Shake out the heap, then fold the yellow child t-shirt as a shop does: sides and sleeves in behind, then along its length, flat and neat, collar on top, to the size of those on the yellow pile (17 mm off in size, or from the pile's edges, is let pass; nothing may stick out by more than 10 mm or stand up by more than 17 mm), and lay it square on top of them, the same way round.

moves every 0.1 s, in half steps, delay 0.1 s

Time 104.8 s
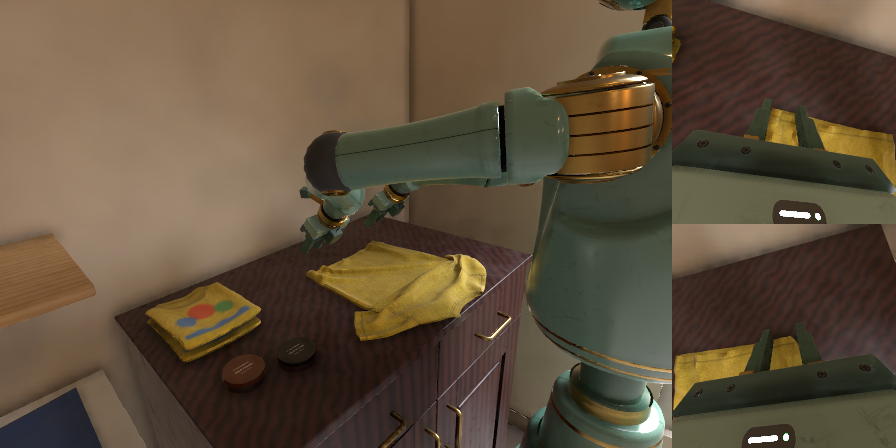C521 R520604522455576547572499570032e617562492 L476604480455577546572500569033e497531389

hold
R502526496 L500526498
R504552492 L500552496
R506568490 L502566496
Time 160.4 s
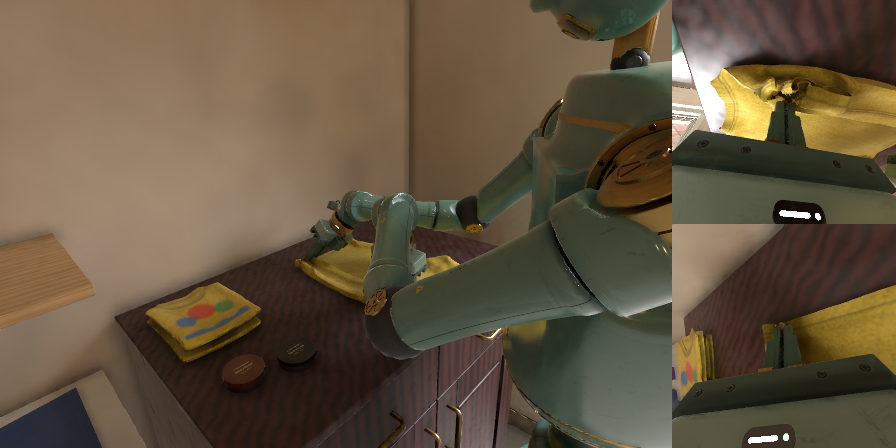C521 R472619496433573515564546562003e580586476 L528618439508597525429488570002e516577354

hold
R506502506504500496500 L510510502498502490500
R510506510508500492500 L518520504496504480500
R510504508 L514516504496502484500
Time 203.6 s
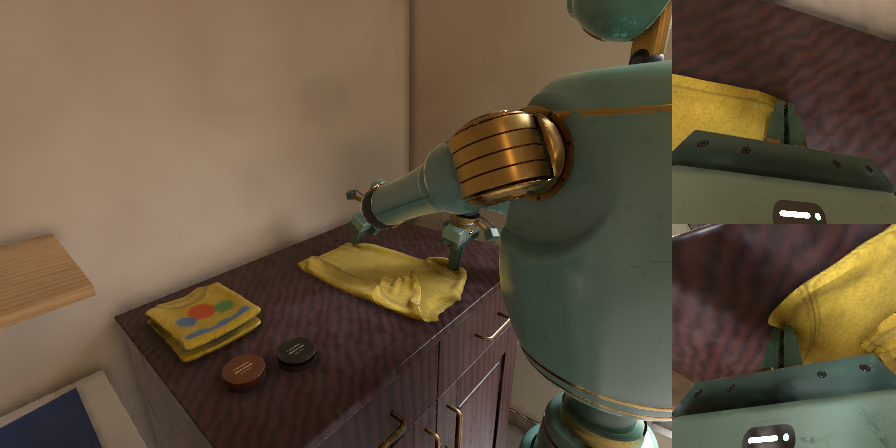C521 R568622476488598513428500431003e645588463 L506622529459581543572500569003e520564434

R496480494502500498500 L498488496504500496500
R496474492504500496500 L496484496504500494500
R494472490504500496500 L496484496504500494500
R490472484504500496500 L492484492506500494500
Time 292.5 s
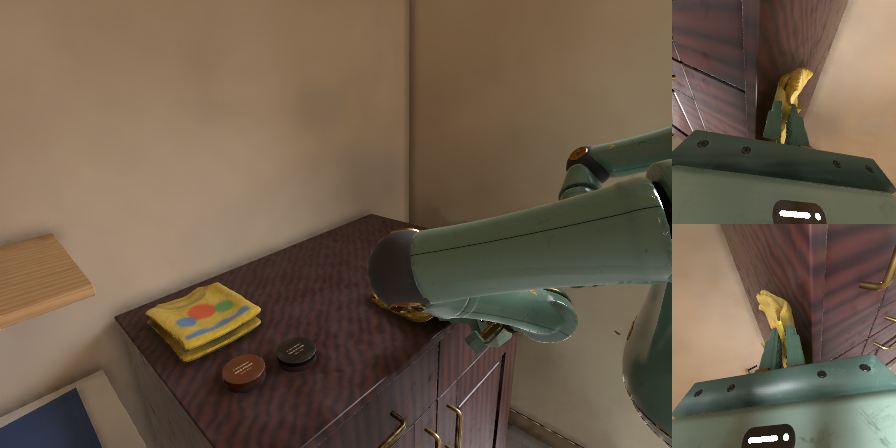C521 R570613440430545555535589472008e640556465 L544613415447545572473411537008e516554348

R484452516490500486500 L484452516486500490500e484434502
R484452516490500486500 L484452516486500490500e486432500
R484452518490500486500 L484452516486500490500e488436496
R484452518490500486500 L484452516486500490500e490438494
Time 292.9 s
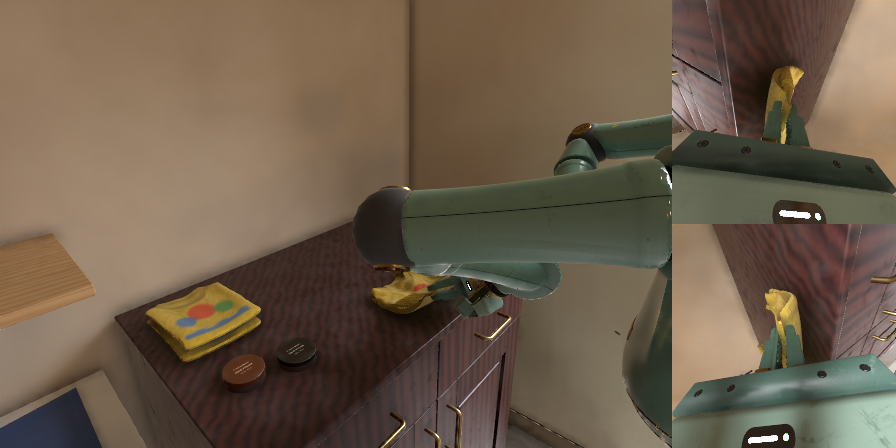C521 R566604443435556551544583465007e641544469 L541604419451556567467417545008e513541348

R484450516490500486500 L484450516488500490500e492440492
R482450516490500486500 L484448518488500490500e496442492
R478446521492500488500 L479446523488500490500e496442488
R475442527494500492500 L475442527490500492500e498446488
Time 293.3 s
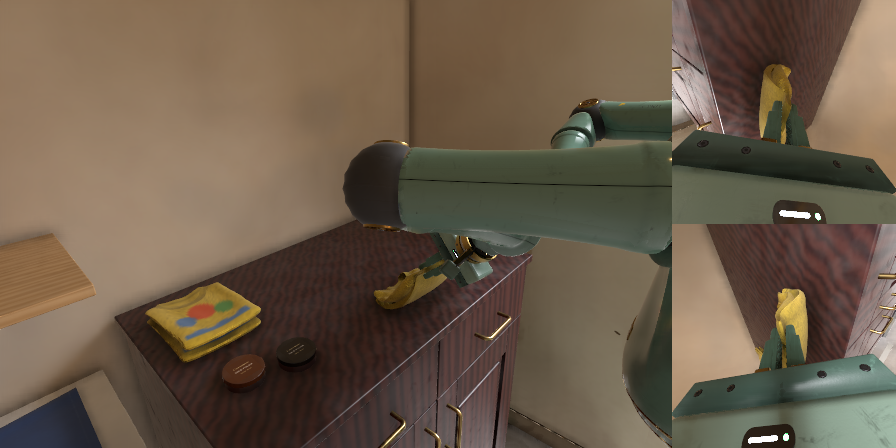C521 R563594447441566546552575460007e641531471 L538593422455566561462424553008e511528346

R473440531494500492500 L473440531492500494500e500448490
R473440531494500492500 L473440531494500496500
R473440529494500492500 L473440529494500494500
R471440529494500494500 L471438529492500494500
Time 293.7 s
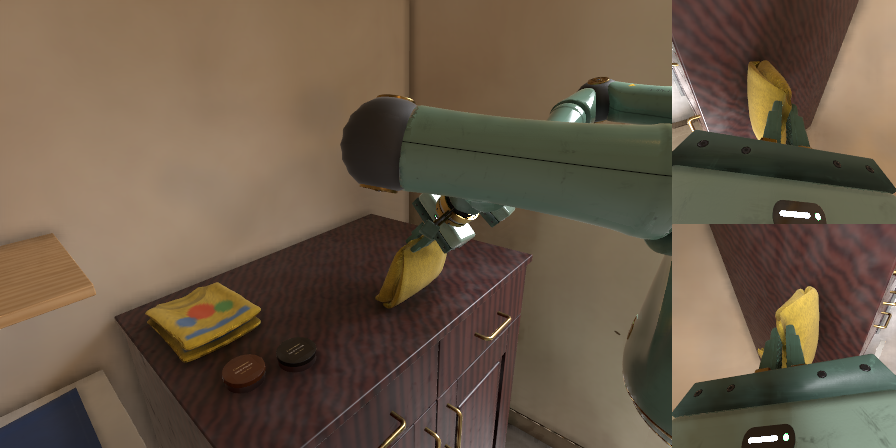C521 R557581453445572543556570456007e643521471 L532581429459571557458430558008e511518345

R471438531494500494500 L471438529492500494500
R473440529496500494500 L473440529494500496500
R477442527 L477444527
R481446522 L479444523
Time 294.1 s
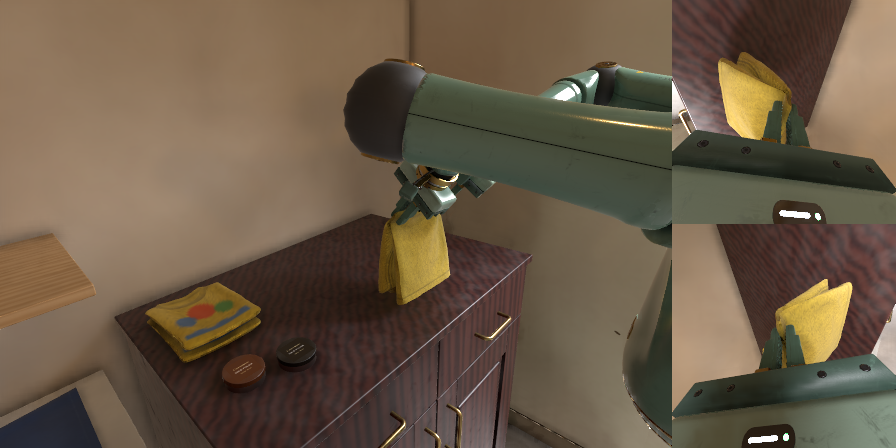C521 R551569459448576540560565453007e643513469 L526569435462576553455435561008e513510344

R482448520502500502500 L480446518502500502500
R482448518 L482446518
R480446518502500504500 L482448518504500502500
R482450518 L482452518
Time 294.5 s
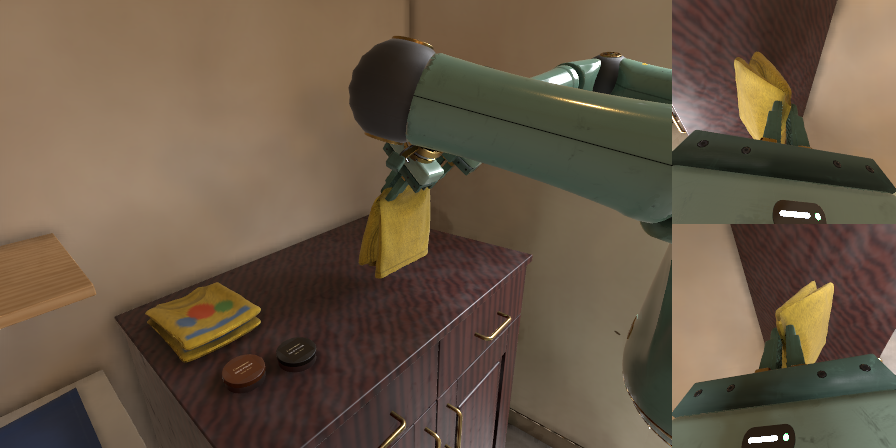C521 R547558464448575540559566454007e642509468 L522558439461575553456434561008e514506344

R488468510502500502500 L488468510502500502500
hold
R502498500 L500498500
hold
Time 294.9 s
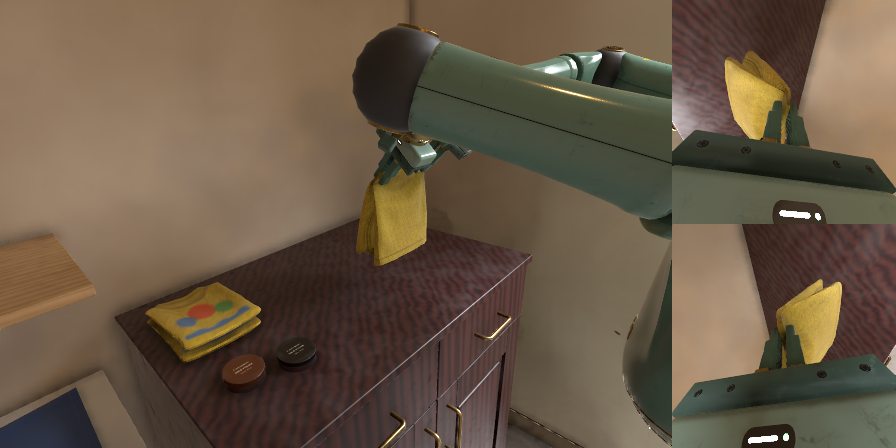C521 R544551466447574541558567454007e642507467 L519551442461574554456433560008e515504344

hold
hold
hold
hold
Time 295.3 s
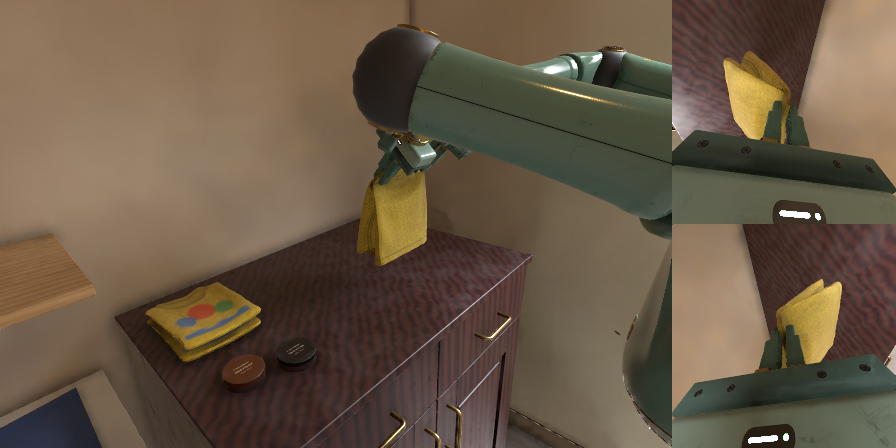C521 R544551466447574541558567454007e642507467 L519551442461574554456433560008e515504344

hold
hold
hold
hold
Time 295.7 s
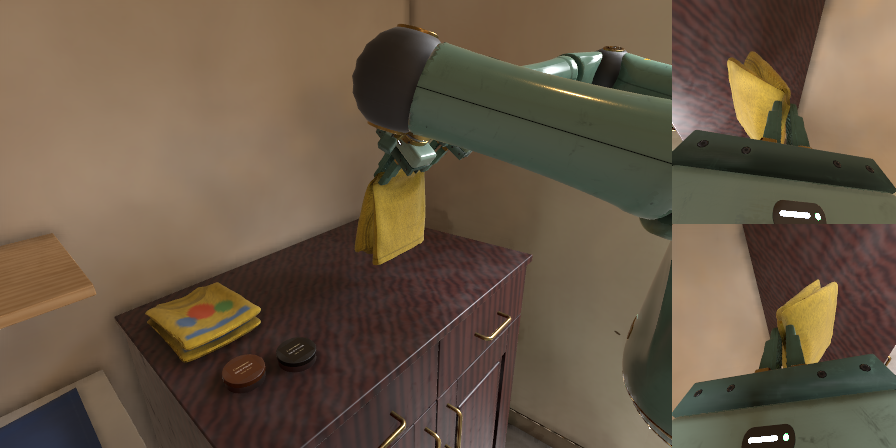C521 R544551466447574541558567454007e642507467 L519551442461574554456433560008e515504344

hold
hold
hold
hold
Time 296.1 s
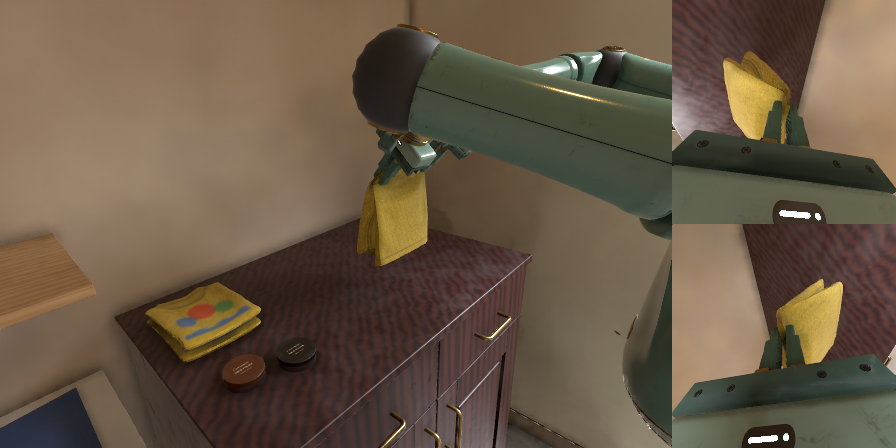C521 R544551466447574541558567454007e642507467 L519551442461574554456433560008e515504344

hold
hold
hold
hold
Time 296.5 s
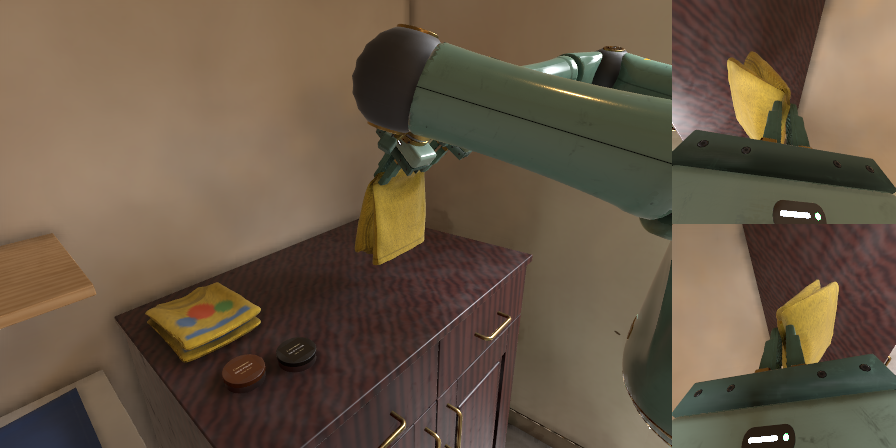C521 R544551466447574541558567454007e642507467 L519551442461574554456433560008e515504344

hold
hold
hold
hold
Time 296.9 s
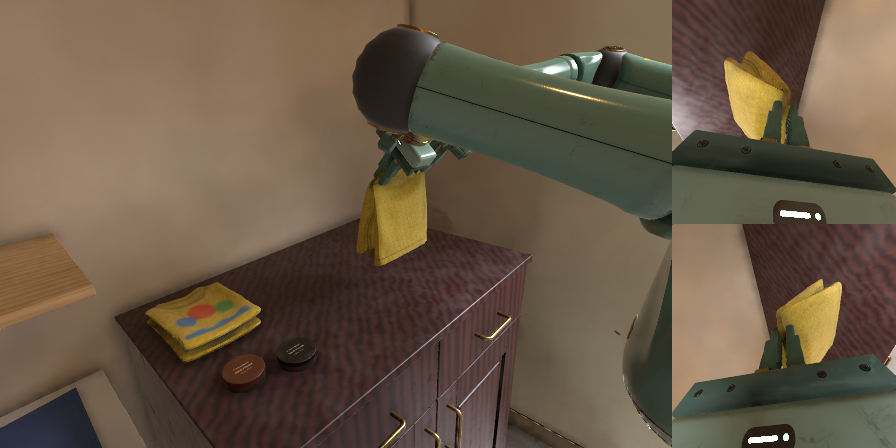C521 R544551466447574541558567454007e642507467 L519551442461574554456433560008e515504344

hold
hold
hold
B501502500
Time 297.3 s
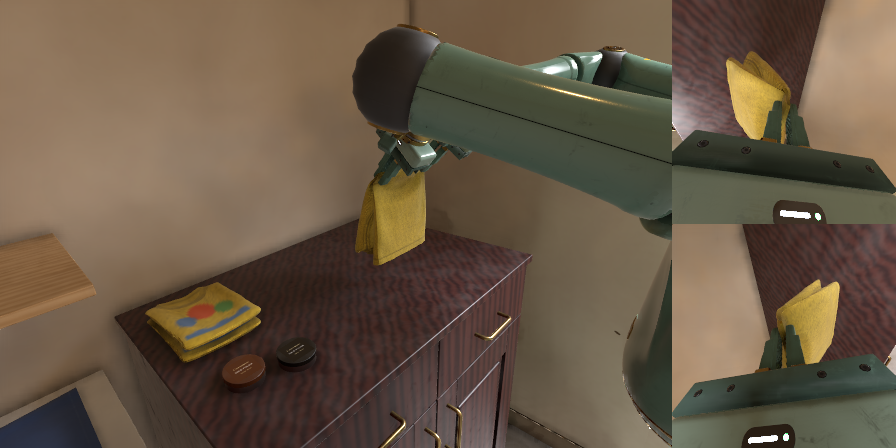C521 R544551466447574541558567454007e642507467 L519551442461574554456433560008e515504344

B503507500
B506514500
B509522500
B513530499
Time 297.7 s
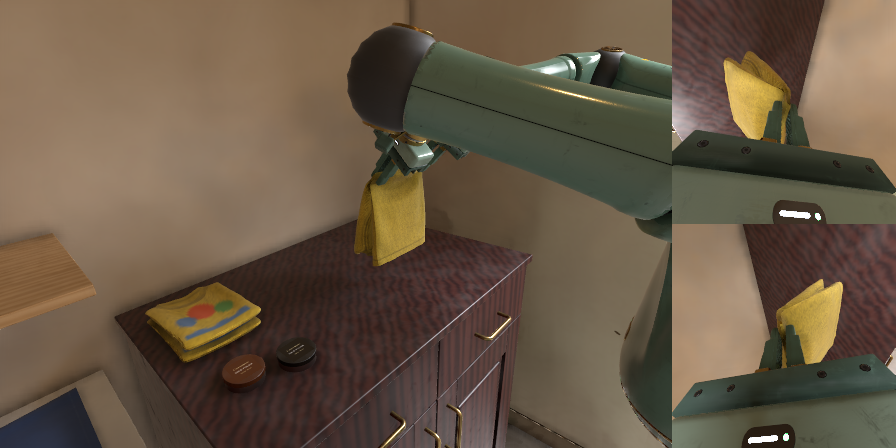C521 R542551465447574541558567454007e639507466 L517551441460574554457433560008e512504343

B516537499
B518544499
B520549500
B523554500
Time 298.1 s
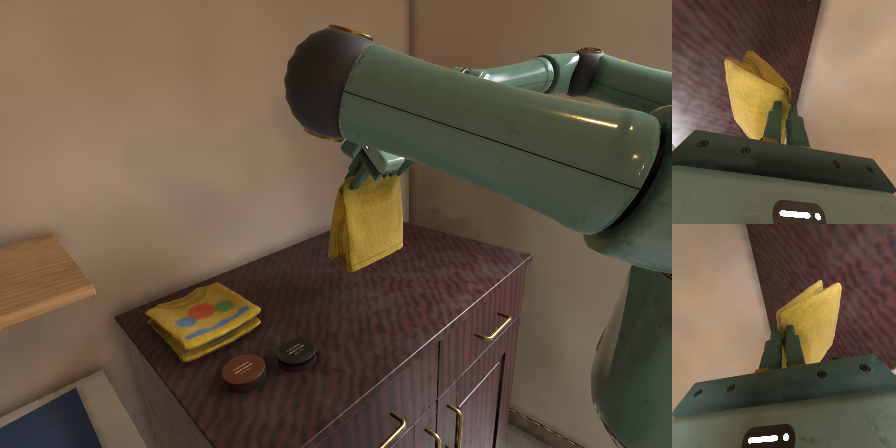C521 R527551460447574541558567454007e624507460 L502551435461574554457433560008e497504338

B524557499
B525559499
B526561499
B526562499
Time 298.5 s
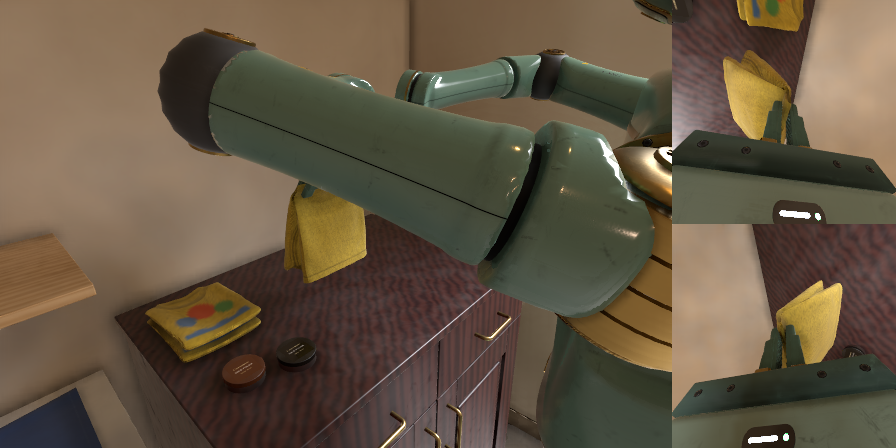C521 R503551451447574541558567454007e601507451 L478551426461574554457433560008e473504329

B525561499
B525558500
B524556500
B522552499
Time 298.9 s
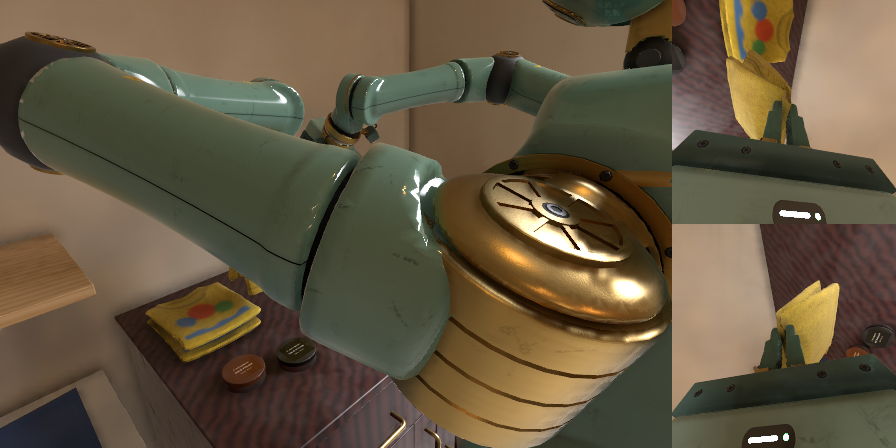C521 R478551441447574542558567454007e575507442 L452551417461574555457433560008e448504319

B520547499
B517541499
B514535500
B512528500
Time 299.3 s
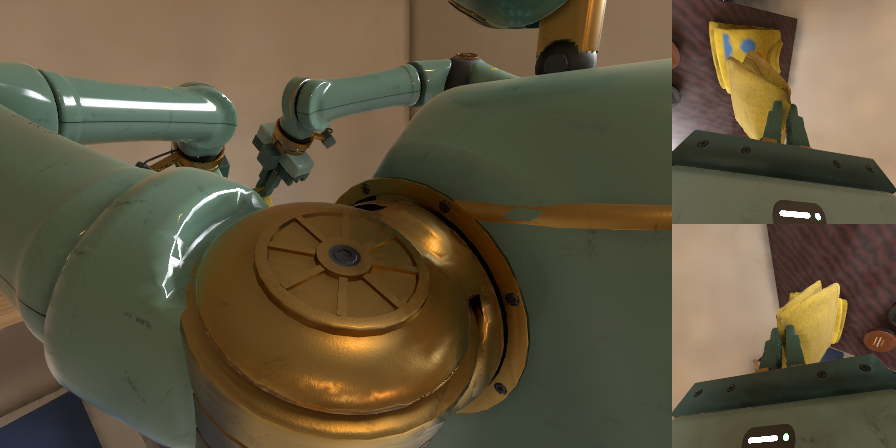C521 R457551433448574542558567454007e555507434 L432551409461574555457433560008e427504312

B509520500
B505512500
hold
hold
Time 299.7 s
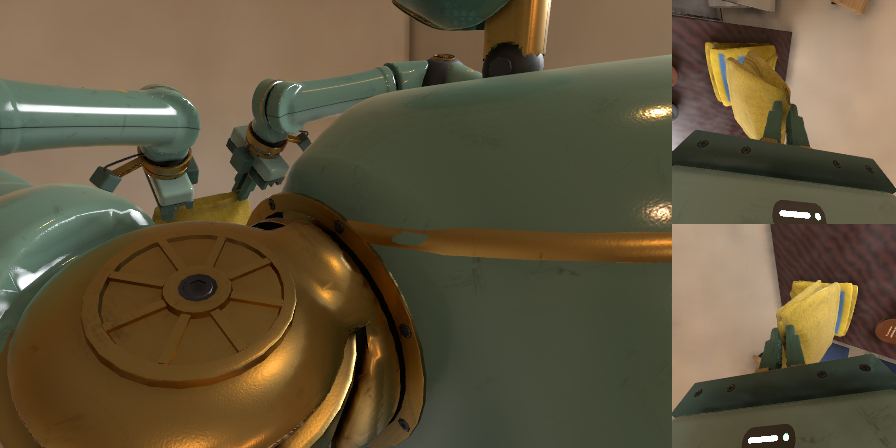C521 R448551430448574542558567454007e546507430 L422551406461574555457433560008e418504309

R504498500
hold
hold
hold
